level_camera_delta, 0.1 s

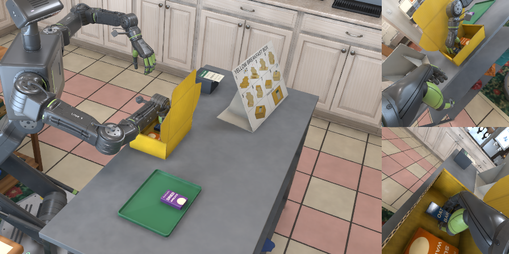R -17 1105 1525, 1 100 1, 41 -1 91, 30, tips 14 23 124, 21 68 126, 4 68 125, -12 68 121, -27 64 109. L -150 955 1770, -1 100 -1, -76 0 65, 52, tips 15 -13 124, 21 -80 126, 4 -80 125, -12 -81 121, -27 -83 110. Base. Camera 1946, 5 58 81, 100 -8 0

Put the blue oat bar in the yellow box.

R500499500500500500486t499503499i500498500m500499500r500498500l500500500 L500500500500500500501t500500500i500500500m500499500r500500500 B500500500
